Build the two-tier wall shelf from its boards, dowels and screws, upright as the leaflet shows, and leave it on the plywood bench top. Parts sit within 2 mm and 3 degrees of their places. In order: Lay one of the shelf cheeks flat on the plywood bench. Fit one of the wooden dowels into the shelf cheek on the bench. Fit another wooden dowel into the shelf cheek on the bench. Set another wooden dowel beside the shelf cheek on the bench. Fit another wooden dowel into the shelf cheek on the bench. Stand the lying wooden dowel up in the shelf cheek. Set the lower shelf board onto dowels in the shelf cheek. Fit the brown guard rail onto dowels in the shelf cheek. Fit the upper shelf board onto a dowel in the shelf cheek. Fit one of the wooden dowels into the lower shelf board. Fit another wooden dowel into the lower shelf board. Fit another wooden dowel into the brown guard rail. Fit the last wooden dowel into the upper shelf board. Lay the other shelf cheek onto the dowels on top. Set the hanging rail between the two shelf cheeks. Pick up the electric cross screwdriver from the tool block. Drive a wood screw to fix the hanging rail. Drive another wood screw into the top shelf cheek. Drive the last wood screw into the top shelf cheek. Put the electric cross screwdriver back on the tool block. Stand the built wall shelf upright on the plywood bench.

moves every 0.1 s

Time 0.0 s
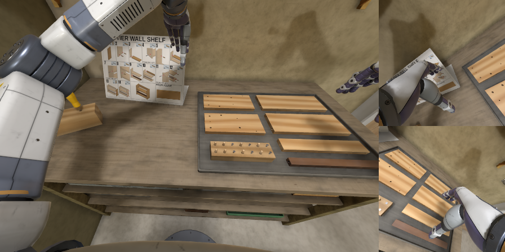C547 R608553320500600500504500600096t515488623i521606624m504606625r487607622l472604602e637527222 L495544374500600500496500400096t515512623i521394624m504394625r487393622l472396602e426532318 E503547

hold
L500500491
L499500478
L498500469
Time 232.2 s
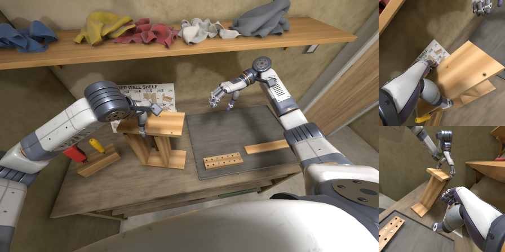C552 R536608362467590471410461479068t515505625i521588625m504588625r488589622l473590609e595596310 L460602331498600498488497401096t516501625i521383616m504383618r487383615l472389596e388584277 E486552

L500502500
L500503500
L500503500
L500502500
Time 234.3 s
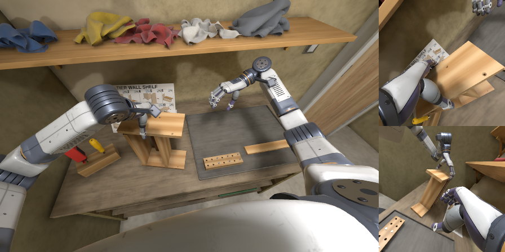C552 R536608362467590471410461479068t515505625i521588625m504588625r488589622l473590609e595596310 L461604331500600498487498401096t515506625i521379613m504379616r487380613l472386594e387586275 E486552

Lt500526488i500491493m500489491r500489492l499491492
Lt500530480m500492494r500492493l499496497
Lt498518488i500497498m500498499r500499499l500499499
Lt499504496m500504504r501503503
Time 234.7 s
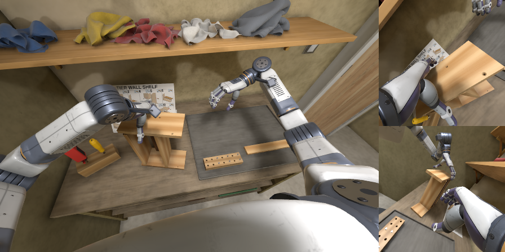C552 R536608362467590471410461479068t515505625i521588625m504588625r488589622l473590609e595596310 L460604331500600498487498401096t515534609i521371607m504370609r487372606l471379588e387586275 E486552

Lt500497502i500502502
Li500505505
hold
hold
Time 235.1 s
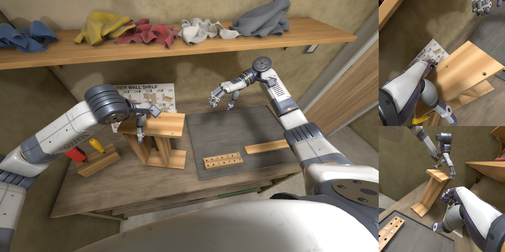C552 R536608362467590471410461479068t515505625i521588625m504588625r488589622l473590609e595596310 L460604331500600498487498401096t515532611i521374611m504374612r488374609l471379588e387586275 E486552

hold
L500498501
L500494501
L500487502
L500481502
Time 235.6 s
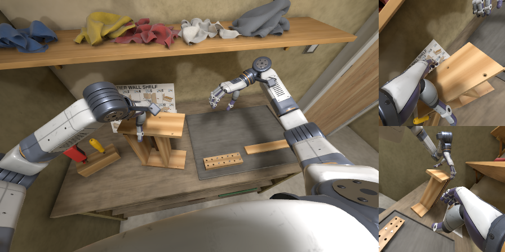C552 R536608362467590471410461479068t515505625i521588625m504588625r488589622l473590609e595596310 L460601332500600498487498401096t515532611i521375612m504374612r488374609l471379588e387585276 E486552

L501478501
L501478500
L500478499
L499477499
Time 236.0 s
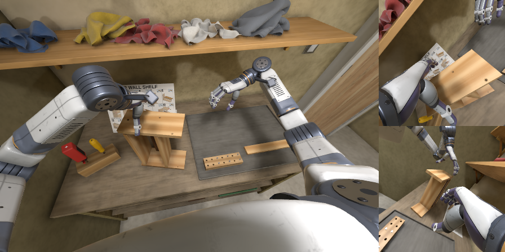C552 R536608362467590471410461479068t515505625i521588625m504588625r488589622l473590609e595596310 L461592332500600498487498401096t515532611i521375612m504374612r488374609l471379588e388580280 E486552

L500480498
L500484499
L500490499
hold
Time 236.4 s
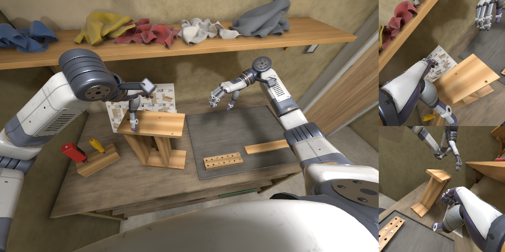C552 R536608362467590471410461479068t515505625i521588625m504588625r488589622l473590609e595596310 L460585331500600498487498401096t515532611i521375612m504374612r488374609l471379588e389577282 E486552

L500499500
hold
hold
Lt505497503i501499499
Lt532477508i502494496m500495500r499499499
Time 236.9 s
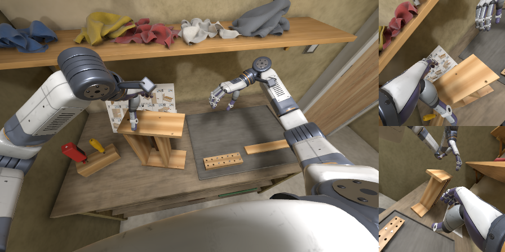C552 R536608362467590471410461479068t515505625i521588625m504588625r488589622l473590609e595596310 L461585331500600498487498401096t519530613i521375611m504374612r488374609l471379588e389577282 E486552

Lt558446502i503490493m500486498r498493497l498500500
Lt559416482i504488491m500481495r497488494l494499499
Lt527403463i504490491m501480491r496487493l491498498
Lt487416459i502493494r496489492l492498497
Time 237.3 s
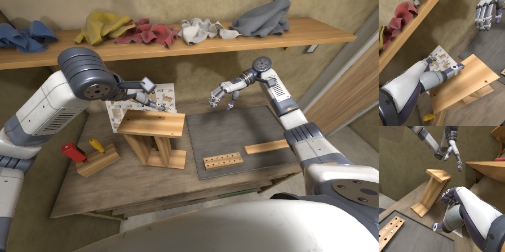C552 R536608362467590471410461479068t515505625i521588625m504588625r488589622l473590609e595596310 L461585331500600497487497401061t586431589i526361601m504350605r484360602l463377586e389577282 E486552

Lt475451475i501496496
Lt478481494i500497498m500498498r499497497l498499498
Lt488494500i500498498l499498498
R502502500500502499500 Lt492497500r500499499
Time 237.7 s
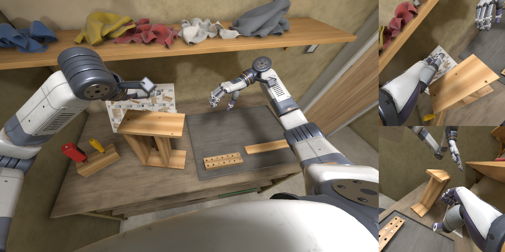C552 R536608362467590471410461480068t515505625i521588625m504588625r488589622l473590609e595596310 L461585331500600498487498401031t559398575i526357597m505346602r482356598l460377585e389577282 E486552

R505505500501505499500
R509509500501510498500 Lt498499500
R513513500502514497500
R516516500502517497500
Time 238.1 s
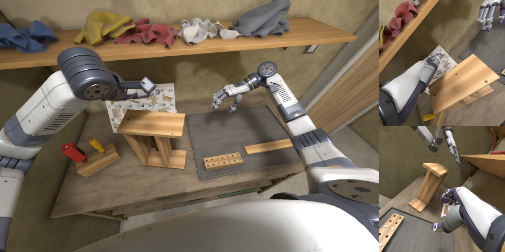C552 R540613362467592479407465493068t515505625i521588625m504588625r488589622l473590609e601597305 L461585331500600497487498401030t556396574i526357597m505346602r482355597l460376584e389577282 E486552

R517517500502518497500
R517517500502518497500
R517518501502517496500
R518519502502517496500
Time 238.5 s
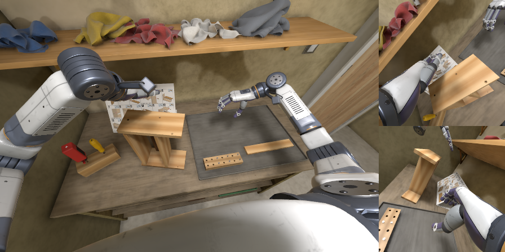C552 R547620363467594489406469516068t515505625i521588625m504588625r488589622l473590609e610599294 L460585331500600498487498401030t556396574i526357597m505346602r482355597l460376584e389577282 E486552

R520520502502518496500
R523521502501518496500
R524522502501518495500
R526522503501517495500
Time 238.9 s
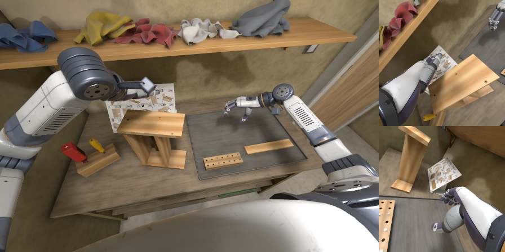C552 R557629365472596499412475539068t515505625i521588625m504588625r488589622l473590609e617599283 L460585331500600498487498401030t556396574i526357597m505346602r482355597l460376584e389577282 E486552

R527524503501517495500
R530525503500517495500
R532525502499517495500e512493480
R535526502499518494500
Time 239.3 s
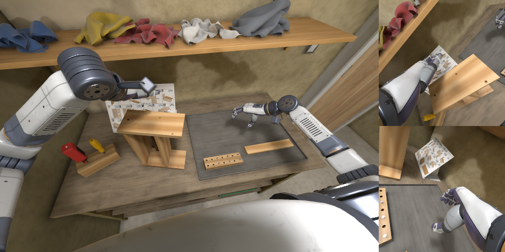C552 R570639366479598504422481560068t515505625i521588625m504588625r487589622l473590609e622597274 L460585331500600498487498401030t556396574i526357597m505346602r482355597l460376584e389577282 E486552

R537527500499518494500
R539527498499517494500
R542526496499517494500
R543525494498517494500
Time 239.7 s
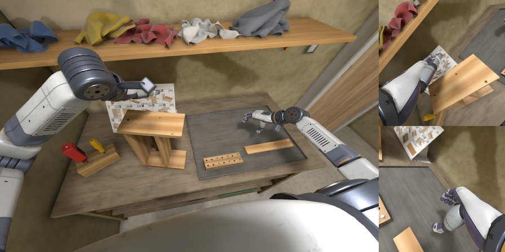C552 R587651365489599507439488578068t515505625i521588625m504588625r487589622l473590609e625595267 L460585331500600498487498401030t556396574i526357597m505346602r482355597l460376584e389577282 E486552

R543524491497517495500
R543522488497517496500
R543522484497518496500
R542520482497518496500
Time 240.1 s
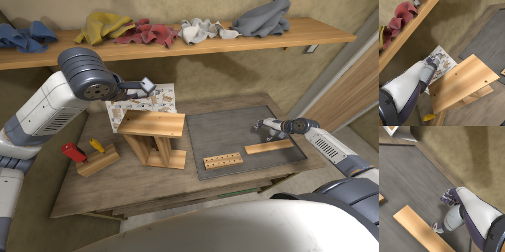C552 R605660360496600504460494591068t515505625i521588625m504588625r487589622l473590609e627594259 L460585331500600498487498401030t556396574i526357597m505346602r482355597l460376584e389577282 E486552

R541518480496518497500
R536518482497516497500
R529521485497513498500
R519524490498508498500
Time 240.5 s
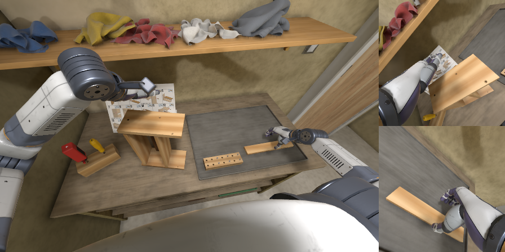C552 R619668353499600500480500598068t515505625i521588625m504588625r487589622l473590609e628594252 L460585331500600498487498401030t556396574i526357597m505346602r482355597l460376584e389577282 E486552

R508525495499504499500
R502520499
R500511500
hold
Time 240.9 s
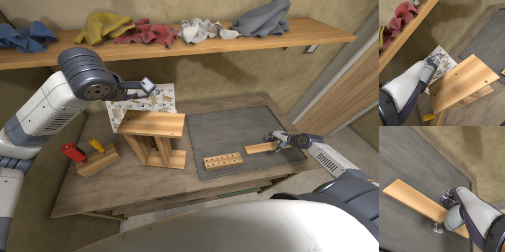C552 R620675352500600500482500598068t515505625i521588625m504588625r487589622l473590609e626597252 L460585331500600497487497401030t556396574i526357597m505346602r482355597l460376584e389577282 E486552

hold
hold
R499504500
R498509501500499500500
R498512501
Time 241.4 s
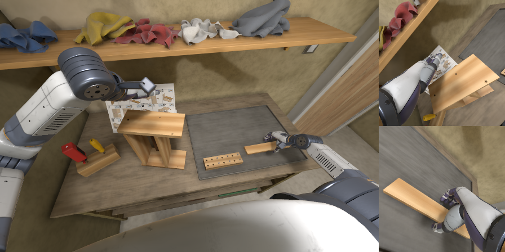C552 R620676352500600500481500598068t515505625i521588625m504588625r488589622l473590609e625598253 L461585331500600498487498401030t556396574i526357597m505346602r482355597l460376584e389577282 E486552

R499511501
R499510500
R499509500
hold
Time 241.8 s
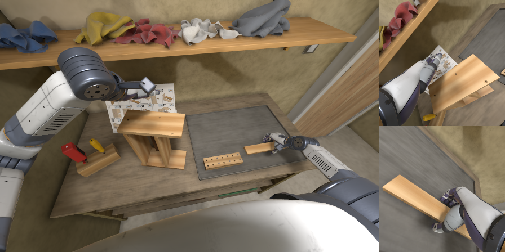C552 R620681352500600500481500598068t515505625i521588625m504588625r487589622l473590609e623601254 L460585331500600498487498401030t556396574i526357597m505346602r482355597l460376584e389577282 E486552

R499502500
hold
hold
Rt500504500i500494500m500495500r500495500l500496500
Rl500496500
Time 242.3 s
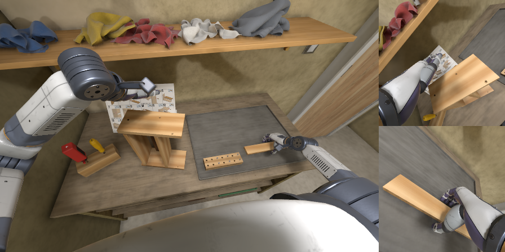C552 R619681352500600500481500598067t515505625i521587625m504587625r488588622l473588609e623601254 L461585331500600498487498401030t556396574i526357597m505346602r482355597l460376584e389577282 E486552

Ri500494500m500495500r500495500l500498500
Rt500504500i500495500m500495500r500495500
Ri500495500m500495500r500495500l499503498
Rt500504500i500495500m500495500r500495500l499506498
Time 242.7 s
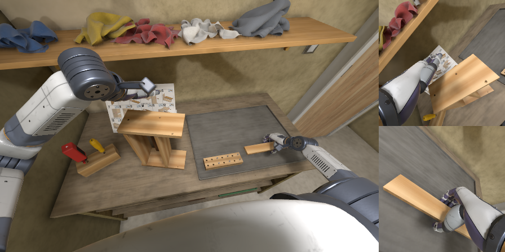C552 R619681352500600500481500598056t515509625i521580625m504580625r488581622l474583611e623601254 L461585331500600498487498401030t556396574i526357597m505346602r482355597l460376584e389577282 E486552

Rt500504500i500495500m500495500r500495500l499508498
Rt500504500i500495500m500495500r500495500
Rt500505500i500495500m500495500r500495500
Rt500505500i500495500m500495500r500495500
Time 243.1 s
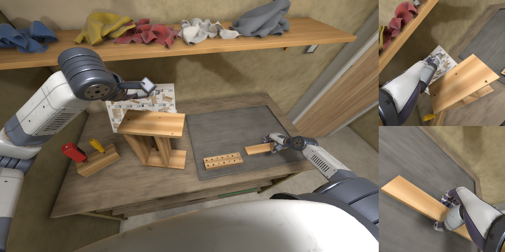C552 R619681352500600500481500598049t515511625i521575625m504575625r488575622l473590609e623601254 L461585331500600498487498401030t556396574i526357597m505346602r482355597l460376584e389577282 E486552

Rt501501500i500499500m499500500r500495500
Rt502525496i500489498m500495499r500497499l500499500
Rt504548484i499477493m500489496r500494499l500498501
Rt507561471i499468488m501483494r501491498l500496501
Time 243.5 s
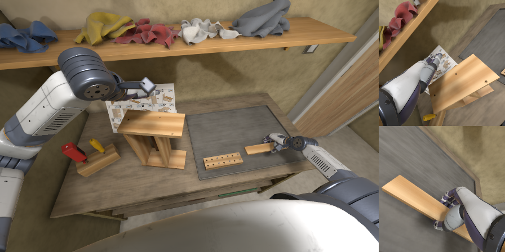C552 R619681352500600500481500598044t515514624i521573625m504574625r487573622l472589609e623601254 L461585331500600498487498401030t556396574i526357597m505346602r482355597l460376584e389577282 E486552

R500495500l500496501
R501484501t507559470i499464486m501480493
R498469501502498499500t506559470
R492457501504496498500l500499500
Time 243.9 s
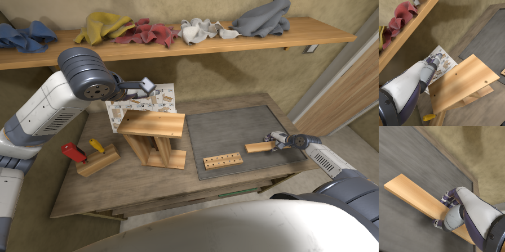C552 R619675352500600501480499598043t517515625i521573625m505573625r488573622l472585610e625598252 L460585331500600497487497401030t556396574i526357597m505346602r482355597l460376584e389577282 E486552

R483458500507493497500
R474467501510490496500
R469479501512488495500
R468484501513488494500
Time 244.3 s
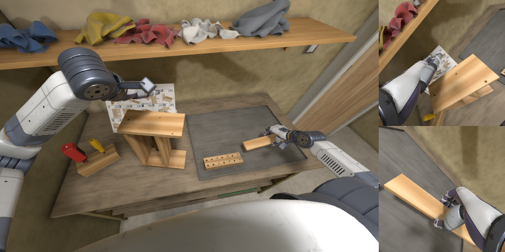C552 R610661353505599514467488594043t517515625i521573625m505573625r488572622l472584610e628594246 L461585331500600498487498401030t556396574i526357597m505346602r482355597l460376584e389577282 E486552

R467484500514488494500
R466484498514488494500
R465484496514488494500t504559469r500491498l500499500
R464485495514488494500
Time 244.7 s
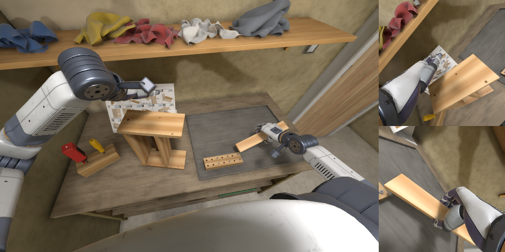C552 R596654353510593535450474583043t517515625i521573625m505573625r488572622l472584610e625597240 L460585331500600497487497401030t556396574i526357597m505346602r482355597l460376584e389577282 E486552

R463485494514488494500
R463485493514488493500
R463486491514488493500
R463487489515489493500
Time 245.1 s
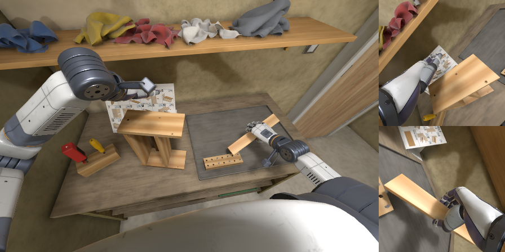C552 R581648351511583555434465566043t517515625i521573625m505573625r487572622l472583610e622601234 L460585331500600497487497401030t556396574i526357597m505346602r482355597l460376584e389577282 E486552

R462488487515489493500
R462488486514489493500t503559469
R463489485514489492500
R464490484514490492500
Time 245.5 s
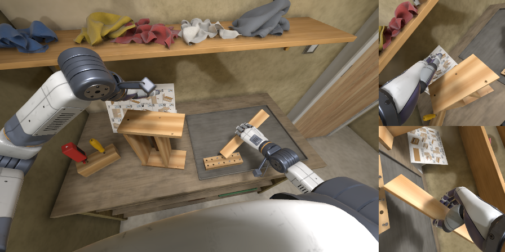C552 R566642346509569572421461547043t515515625i521573625m505573625r487573622l472583610e617605228 L461585331500600497487498401030t556396574i526357597m505346602r482355597l460376584e389577282 E486552

R464491482514490492500
R465492481514490492500
R466494480514490491500
R466494479515490491500
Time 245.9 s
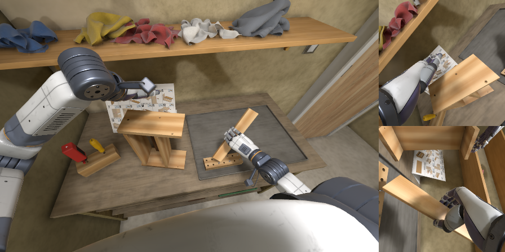C552 R551638339505551586411463528043t514515624i521573625m505573625r487573622l472583610e612608222 L461585331500600497487498401030t556396574i526357597m505346602r482355597l460376584e389577282 E486552

R467496477515490491500
R469497476514491491500
R471498476513492490500
R471499475514492490500
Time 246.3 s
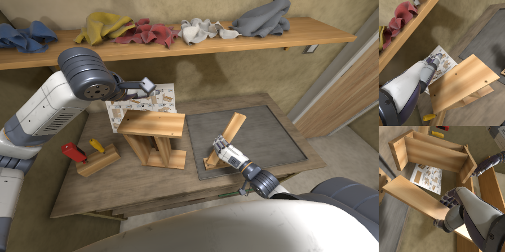C552 R537636329500532595404473509043t514515624i521573625m505573625r487573622l472583610e607609217 L460585331500600497487497401030t556396574i526357597m505346602r482355597l460376584e389577282 E486552

R472501473514491489500
R475502472513491489500
R476503472513492489500
R478505471513492489500
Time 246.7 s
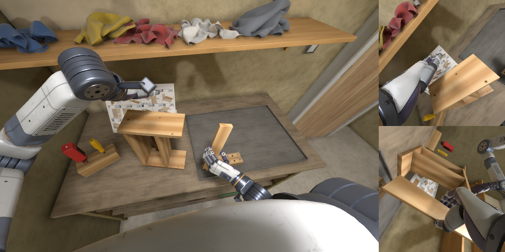C552 R526636318492513599401488493043t514515624i521573625m505573625r487573622l472583610e604608211 L460585331500600497487497401030t556396574i526357597m505346602r482355597l460376584e389577282 E486552

R473508473512494489500
R464511479510496491500t506560470i499466487r501489497
R455514487506499494500
R449517494503502497500
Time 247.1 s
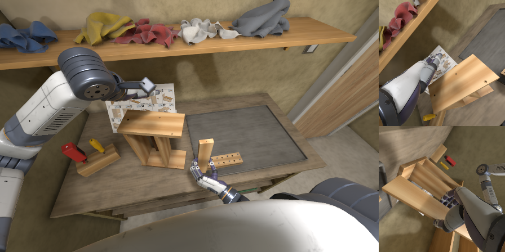C552 R512640309487500599401502487043t514515625i522573625m505573625r487573622l472583610e594612206 L460585331500600498487498401030t556396574i526357597m505346602r482355597l460376584e389577282 E486552

R449516500500505499500
R453511503500505500500
R461506504499504500500
R469503504499503500500
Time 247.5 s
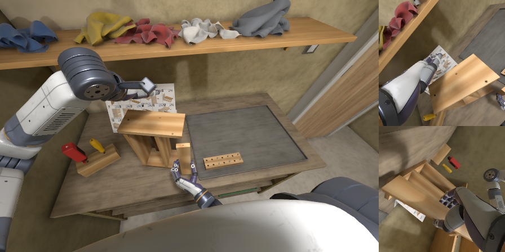C552 R493645309494500600400503494043t514515625i523573625m505573625r488573622l472583610e572620203 L461585331500600498487498401030t556396574i526357597m505346602r482355597l460376584e390577282 E486552

R476502504500503500500
R480502504500502500500e478505502
R485501503500501500500e486504503
R493500501e495502502
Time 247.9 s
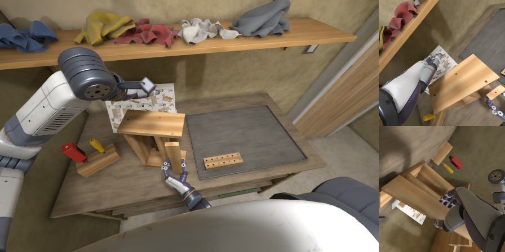C552 R484645311497499600400503497043t514515625i523573625m505573625r488573622l472583610e561622203 L461585331500600497487498401030t556396574i526357597m505346602r482355597l460376584e389577282 E486552

Re499500500
hold
hold
hold
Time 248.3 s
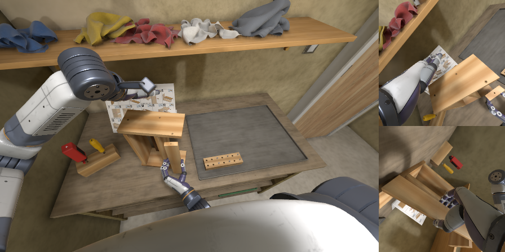C552 R484645311497500600400503497043t514515625i523573625m505573625r488573622l472583610e560622203 L460585331500600498487498401030t556396574i526357597m505346602r482355597l460376584e389577282 E486552

hold
R499500500500501501500
Re497500499
R498499501501502501500
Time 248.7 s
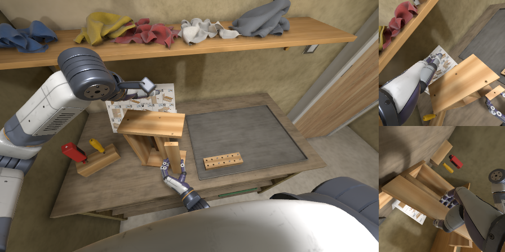C552 R484645311498499600400502498043t514515625i523573625m505573625r488573622l472583610e560622202 L460585331500600497487498401030t556396574i526357597m505346602r482355597l460376584e389577282 E486552

R498498501502502501500e494500500
R498499503502502501500e495501502
R498500504502502501500e497503504
R499500507e498504506
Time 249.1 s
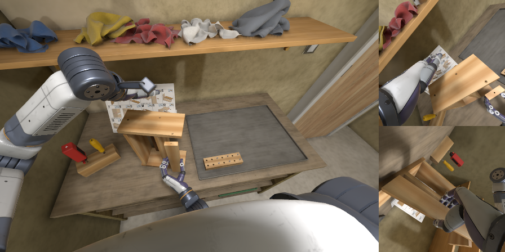C552 R483645312501497600400501501043t514515625i523573625m505573625r488573622l472583610e557622203 L461585331500600498487498401030t556396574i526357597m505346602r482355597l460376584e389577282 E486552

R500499508
R501500509
R502502508498500500500
R501501508497500500500t507560469i497465486
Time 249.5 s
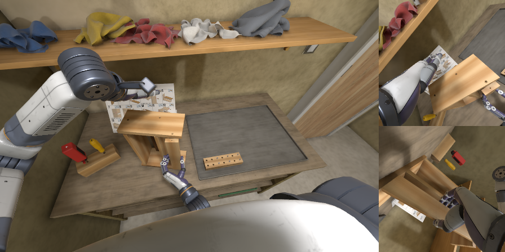C552 R483646316502498600400501502043t514515625i523573625m505573625r488573622l472583610e557624206 L461585331500600498487498401030t556396574i526357597m505346602r482355597l460376584e389577282 E486552

R501500507497500501500
R501500506
R501501505e505504507
R500500503
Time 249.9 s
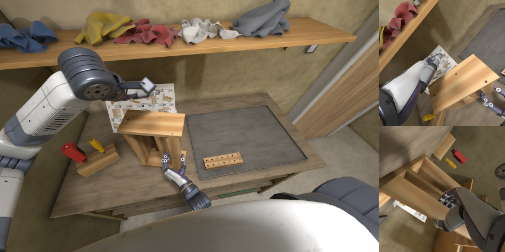C552 R483646318502500600400500502043t514515625i527572625m505573625r488573622l472583610e558626208 L461585331500600498487498401030t556396574i526357597m505346602r482355597l460376584e389577282 E486552

hold
hold
hold
hold
R500499500t509560469i493465486r501489497
